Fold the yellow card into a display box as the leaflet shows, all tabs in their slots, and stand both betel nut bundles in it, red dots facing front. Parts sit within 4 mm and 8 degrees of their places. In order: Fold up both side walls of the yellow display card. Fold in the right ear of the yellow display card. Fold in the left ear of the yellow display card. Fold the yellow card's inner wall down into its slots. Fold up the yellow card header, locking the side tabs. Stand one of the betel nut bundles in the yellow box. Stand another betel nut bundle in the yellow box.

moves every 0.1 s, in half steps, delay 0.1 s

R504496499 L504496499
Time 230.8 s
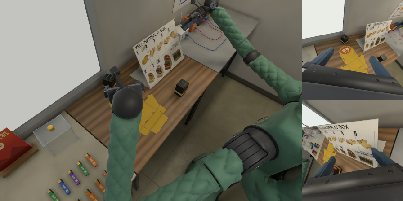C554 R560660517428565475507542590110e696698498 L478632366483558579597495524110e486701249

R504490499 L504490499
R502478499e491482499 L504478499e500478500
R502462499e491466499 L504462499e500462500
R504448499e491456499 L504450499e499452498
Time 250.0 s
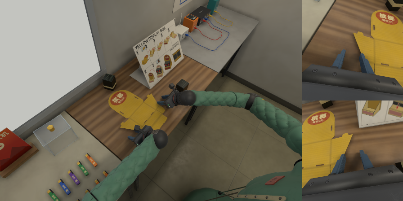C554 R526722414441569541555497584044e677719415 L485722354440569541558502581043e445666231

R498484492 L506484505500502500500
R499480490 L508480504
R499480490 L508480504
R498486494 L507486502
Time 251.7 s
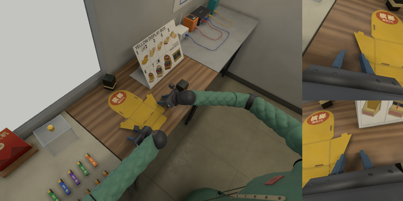C554 R526722414441569541555498584045e677719415 L484722353441569541559502581044e445666230

R496498493 L497498503
R495498491 L499498504500502500500
R495496489 L506496506
R495492489 L509490508
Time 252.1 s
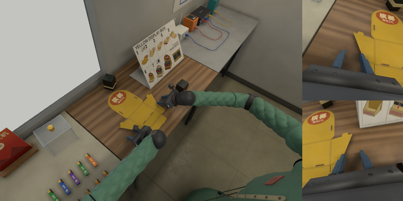C554 R525722413441569541555497583044e676720415 L483722354441569541559503581043e445666229

R495484489501500502500 L509484510e499490517
R493478485 L512478513
R490476482 L515474514
R487476479 L518474517
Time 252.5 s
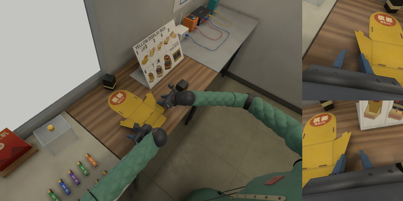C554 R524719412441569543556497583043e674719415 L484718355440569541559503581042e444664231

R484478474498496501500 L520478523502504499500
R478482471497486499500 L520482530500514500500
R474488470497474499500 L519486534499524498500
R472496471497468499500 L518492536499532498500
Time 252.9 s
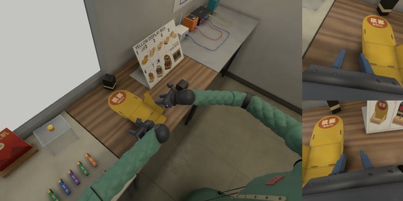C554 R521713408438569539551497586044e669718416 L487713360442568545563503577043e444662235

R471500473500464500500 L518496538499538498500
R472500477500462500500 L516504539500538500500e498492492
R478500482500462500500e501480510 L518510536500538500500
R486500488500462500500 L516516533500538500500
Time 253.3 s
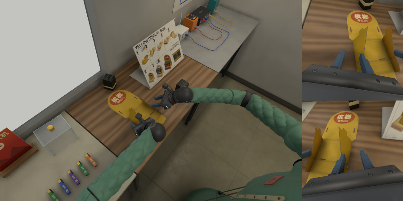C554 R514714403431569521526497597044e669715417 L490714368457569558582503558044e444661233

R491498492500462500500 L515520527500536500500
R492498494500464500500 L511522522500536500500
R491498497498464501500 L508524519500538500500
R491500497498464501500 L505526515498538501500
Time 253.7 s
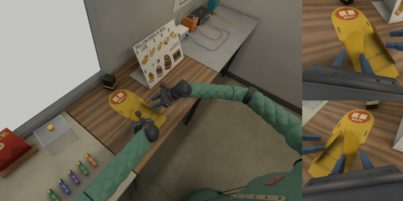C554 R511714401428569501498497600044e671710420 L492718374475569568594502533043e444660229

R493498498500466500500 L504526513498536501500e500494494
R496496499500474500500 L504520511498538501500e498482494
R497498499500486500500 L503516510497534503500
L502516508497522503500
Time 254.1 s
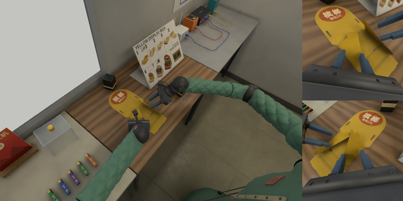C554 R510714400430570485476497597045e670707421 L493719376495568573600501505044e444657224

R501496502501498502500 L501510504497510503500
R501498497
R501500496 L500506500
R498502492 L497490497
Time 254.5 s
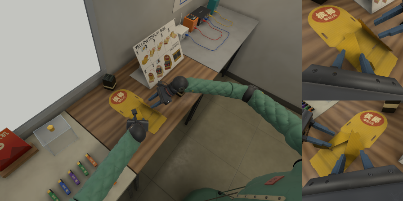C554 R510714400430569483474497597044e670707421 L493720377501568573600501498044e444656224

R495506491 L496480493
R494514487 L492472488
R494520487 L491470484
R496524489 L495480485
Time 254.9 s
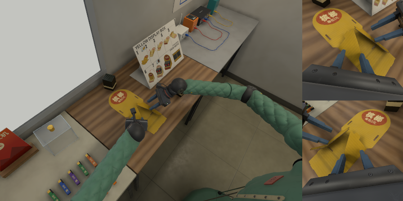C554 R508717398430569483474497597044e669709421 L491716375500569572600502498044e444654221

R500528492 L500490492
R500530494
R501524497
hold
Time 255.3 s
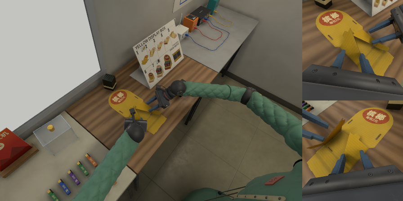C554 R507719397429568483475498597044e668711419 L490714373500569572600503498044e444653219

R504516499
R505496503503500497500 L500496500
R511476507503502497500 L501494497501502502500
R519468519503508497500 L501494497501506502500e499490504
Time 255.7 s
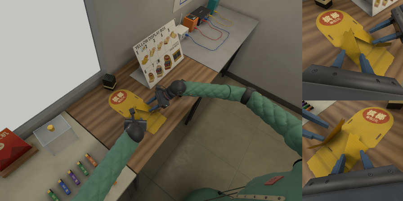C554 R507718398429569483475498597045e668711420 L490714374500569572600503498044e444653219

R525468528502516499500 L501494496500508500500
R528474529501520502500 L494490487500510500500
R527486527500520500500 L489492478500510500500
R527492527502522499500 L484492476500510500500
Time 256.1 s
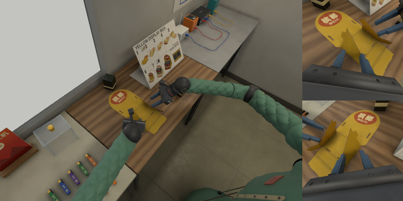C554 R512713403428569492487498599045e672708421 L489713372504569572600503492044e444650216

R527494527502520499500 L484494476500510500500
R528498529500518500500 L484498474500510500500
R526500530500514500500e519498500 L484502474500508500500
R522502525500512500500e517498501 L487502477500506500500
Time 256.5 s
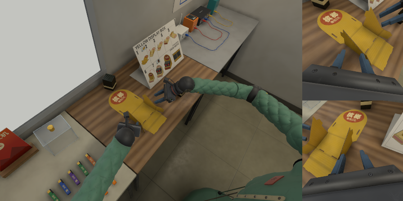C554 R518713410428569503501497600045e678708421 L485713366510569572599503484044e445649209

R516500518500508500500 L491500484
L495498491
R505498503
hold
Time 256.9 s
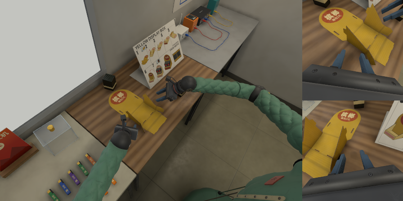C554 R520713413428569506506497600045e681707421 L482713363511569572598503482044e445649204

hold
R509500495500508500500 L509460508492512500511
R514502491498516501500 L512424519484522501526e496450547
R516504491498518501500 L514422540480526502500
R517506488500516500497 L513442561482528503516
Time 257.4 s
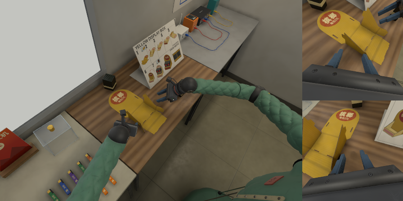C554 R521714412429570510512498599045e682708421 L483706365516573566597502475069e445643208

R516504491500516500500 L510470579487526504500
R515506489501516502500e501510489 L504488587489522504515
R515504489501518502500 L503496591489522505500
R517504486498518501500 L505498591490522507509
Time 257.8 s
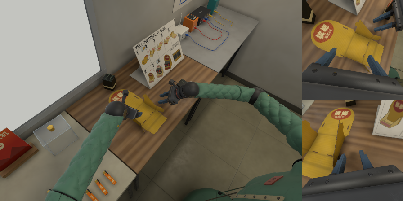C554 R525716410430569519524498597042e683711419 L484698381526581553590500456100e444638229

R517506486498516501500 L502518581492520507500
R515502489500516500500 L498534568493514504500
R517504486500518500500 L494554550495510504500
R515504489500518500497 L494566533497506505500
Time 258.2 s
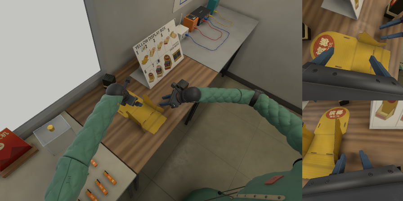C554 R528717408433569527536499593042e683714418 L484702399530585543582499443109e447639251

R515504487500516500500 L492572521e510534545
R515502487500516500500e491514492 L495570518499502503500
R515504489498516501500 L497548511e508530531
R517502488498518501500e495512489 L499526504e505528522
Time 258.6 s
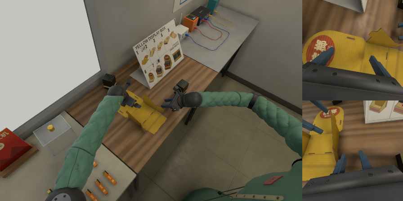C554 R531719405437569535548499588039e682718416 L482718405530587540580500440109e448645260

R519508488500518500500 L501520497
R513498488501516502500 L502510499
R497504476 L504516499
R477500467 L504522499
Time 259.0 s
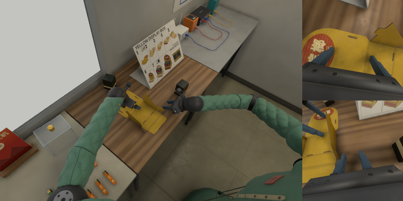C554 R534720403441569542559501581039e681721414 L482722406530586540580500440109e448647261

R465498463
R463496468 L501524497
R461496476
R460494485
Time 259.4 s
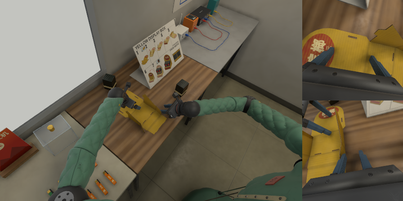C554 R528720395441569543560501580039e671724412 L482722406530586541580500440109e448648261

R462490499500502500500
R466488513500500500491
R470492518500500500500
R475496514500500500488
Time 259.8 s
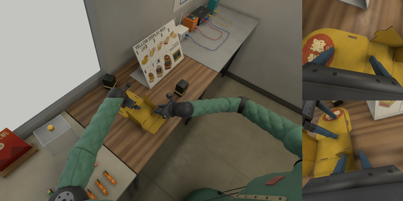C554 R519719395442569543560500580039e662724411 L482722406530586541580500440109e448648261

R481500514
R490500514
R497498509
hold
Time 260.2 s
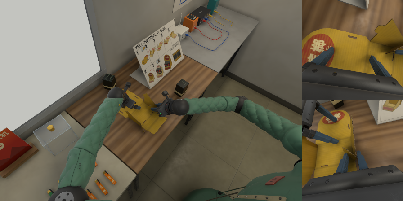C554 R515719398442569543560500580027e659723411 L482722406530586541580500440109e448648261

hold
R500496500500500500482
hold
R502498499
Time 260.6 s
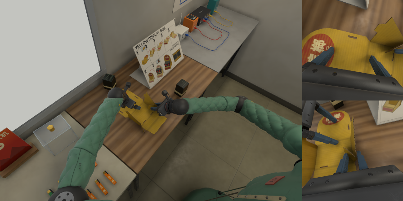C554 R514719398442569543560500580027e658723411 L482722406530586541580500440109e448648261

hold
R502498499501500502497
hold
R503498501500502500504
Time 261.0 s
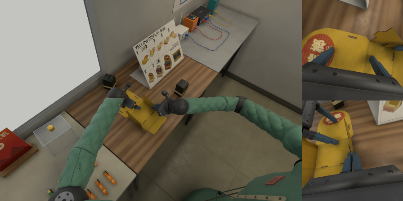C554 R514719398442569543560501580005e659723411 L482722406530586541580500440109e448648261

hold
R503498501502502499522
hold
hold
